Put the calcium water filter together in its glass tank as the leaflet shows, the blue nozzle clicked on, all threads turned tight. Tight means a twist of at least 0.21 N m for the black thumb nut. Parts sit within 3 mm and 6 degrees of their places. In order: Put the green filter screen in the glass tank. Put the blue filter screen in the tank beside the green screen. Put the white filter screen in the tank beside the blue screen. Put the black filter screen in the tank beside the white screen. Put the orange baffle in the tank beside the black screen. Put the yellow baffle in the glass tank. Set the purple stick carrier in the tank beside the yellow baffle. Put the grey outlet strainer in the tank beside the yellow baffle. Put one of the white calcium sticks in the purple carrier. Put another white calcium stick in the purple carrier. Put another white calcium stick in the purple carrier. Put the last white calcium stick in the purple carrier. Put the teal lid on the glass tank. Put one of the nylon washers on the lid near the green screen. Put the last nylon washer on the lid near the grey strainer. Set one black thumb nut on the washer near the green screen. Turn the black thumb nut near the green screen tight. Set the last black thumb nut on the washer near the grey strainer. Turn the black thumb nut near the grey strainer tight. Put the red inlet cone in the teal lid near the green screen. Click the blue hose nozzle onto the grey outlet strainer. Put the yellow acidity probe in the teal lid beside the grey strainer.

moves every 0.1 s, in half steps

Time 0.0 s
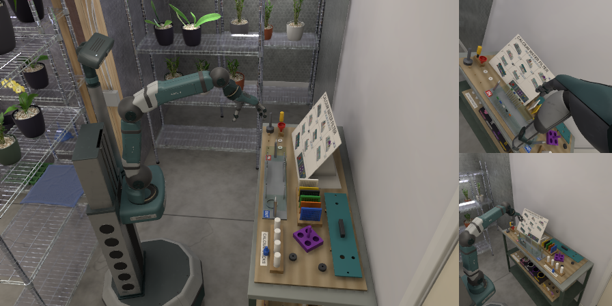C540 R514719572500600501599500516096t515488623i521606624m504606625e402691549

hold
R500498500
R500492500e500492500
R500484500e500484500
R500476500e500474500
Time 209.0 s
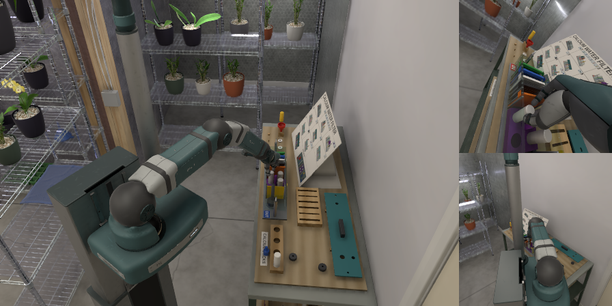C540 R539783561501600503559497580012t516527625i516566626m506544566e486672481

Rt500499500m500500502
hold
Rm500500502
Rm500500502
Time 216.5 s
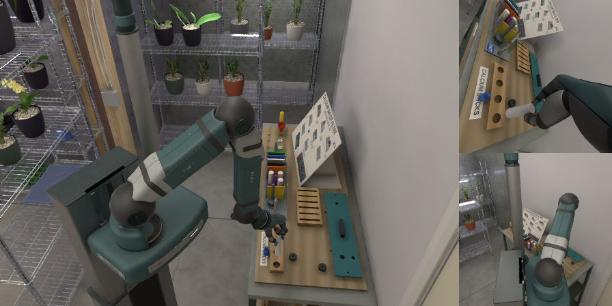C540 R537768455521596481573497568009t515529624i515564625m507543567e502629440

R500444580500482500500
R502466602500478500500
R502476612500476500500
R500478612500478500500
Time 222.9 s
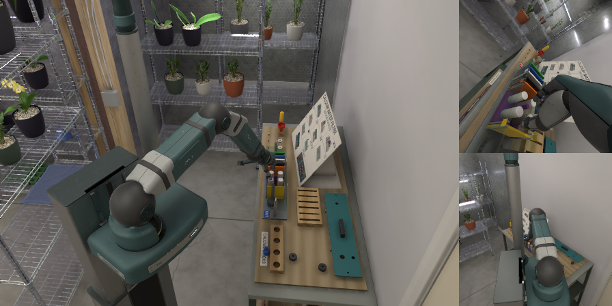C540 R538775550526596495531496595038t515513626i516585628m505547595e485656479

Rt500475496i503521496m499558530
Rt500486497i504510497m500537511
Ri503507498m501522501
hold
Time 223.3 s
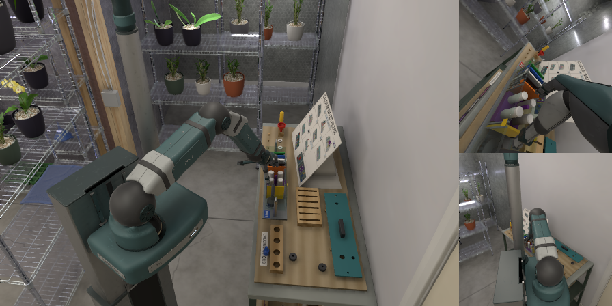C540 R538775550526596495531496595096t515488623i520601626m504601626e485656479

hold
R502490500504508506500t500505501i500496500m500493500
R506480502506516512500t500516501i500488500m500488500
R508470504508522516500t500516501m500488500
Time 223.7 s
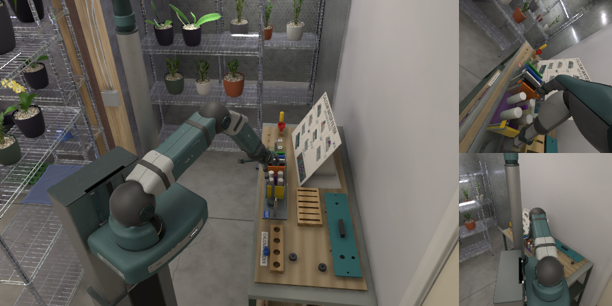C540 R538773550522597496537495593091t515493624i521598627m504599625e485655478

R510466504508526518500t500513500m500488500
R510464504510528520500t500512500i500492499m500488500
R510466504510528520500t500513500i500487500m500488500
R510470502508524516500t500514500i500487500m500488500
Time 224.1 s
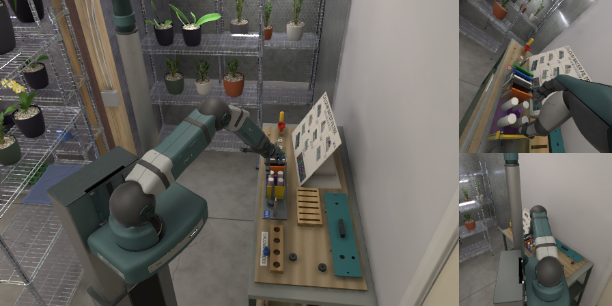C540 R540766551508600500555496584060t515510624i521586625m504585625e486651477

R508478502506518512500t500511500i500488500m500488500
R504486502504510508500t500509500i500488500m500488500
Rt500498500i500499500m500499500
Rt500503500i500497500m500499500
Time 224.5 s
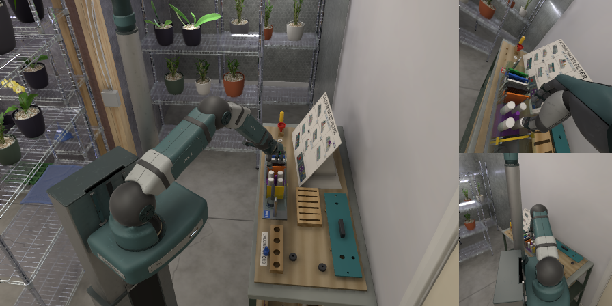C540 R540763552501600502562497578036t515521624i521572625m505572625e486649476

R500500500500500500500i500496500m500496500
Ri500495500m500495500
Rt500504500i500496500m500495500
Rt500505499m500499499
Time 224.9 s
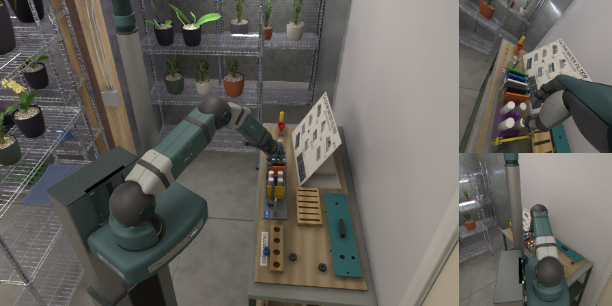C540 R541763552501600502562498578031t515523624i521569625m505570625e486650476

Rt500500499i501500500
Rt500504499i500497499m500498499 B500500496
Rt500498500i501500500m500501500 B500500487
Rt500503500i500498500m499500500 B500500476
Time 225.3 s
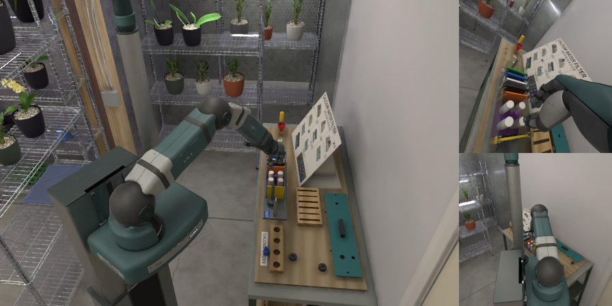C540 R541763551501600502562498578027t515526624i521567625m505568624e487650475

R502498496t501507499i500496499m500499500 B500500465
Rt501510498i499493498m500497499 B500500456
Rt501509498 B500500448
Rt499494501i500504501m500501501 B500500440
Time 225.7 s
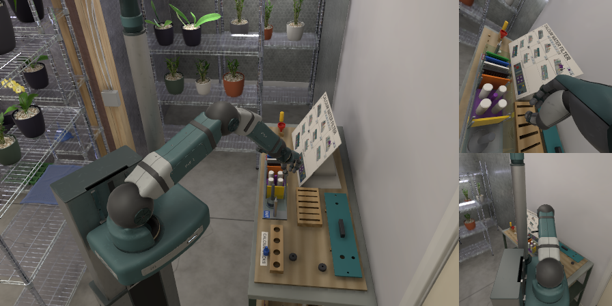C540 R557763535502600502572498569015t516534622i521561623m504566624e493649467

R500500498 B500500433
B500500428
B500500424
Rt500499501 B500500420
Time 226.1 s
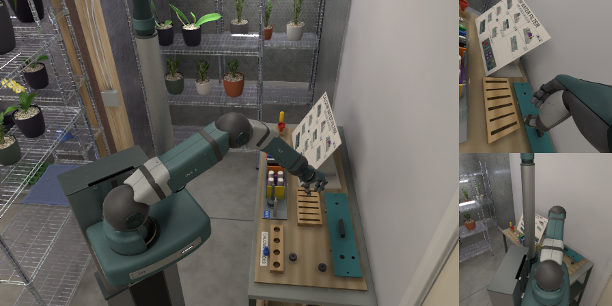C540 R575763509502600501583498556026t515526624i521567625m504568625e501649452

R500500498 B500500417
B500500415
B500500416
B500500417
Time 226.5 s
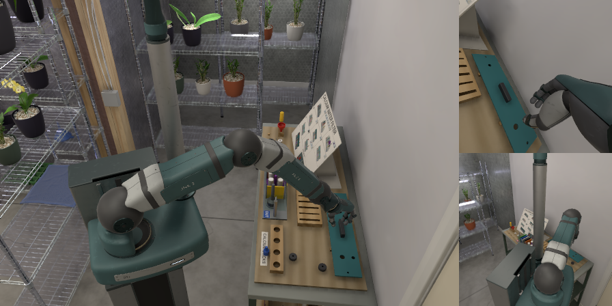C540 R592763470502600501594498534027t515526625i521567625m504568625e506649432

B500500420
B500500424
B500500429
B500500435
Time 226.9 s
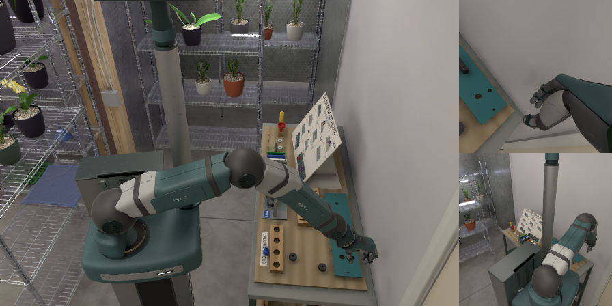C540 R598763431502600500599498512027t515526625i521567625m504568625e506649414

R500498502 B500500442
B500500451
B500500459
B500500468
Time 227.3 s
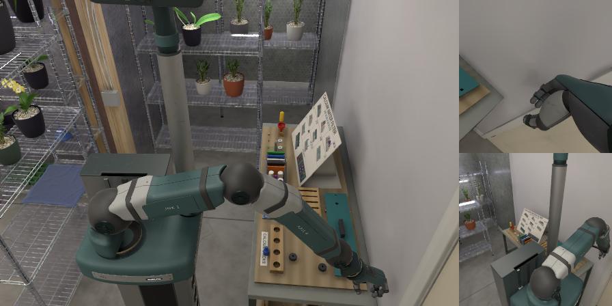C540 R597763400502600500600498494027t515526625i521567625m504568625e504649402

B500500478
R500500502 B500500488
R500500504 B498500496
B491500500
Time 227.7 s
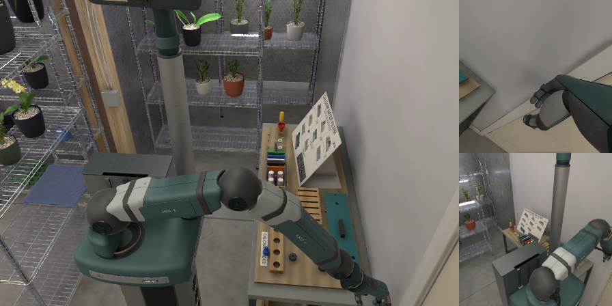C540 R596763393503600500599498490027t515526625i521567625m504568625e503649399

B481500501
B470500501
B461500501
B452500501
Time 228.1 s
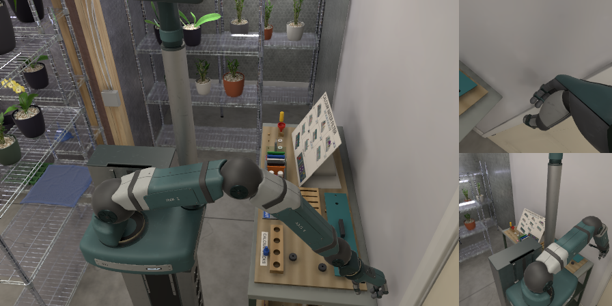C540 R598763405502600500599498490027t515526625i521567625m504568625e504649410

B445500500
B439500500
B434500500
B431500500
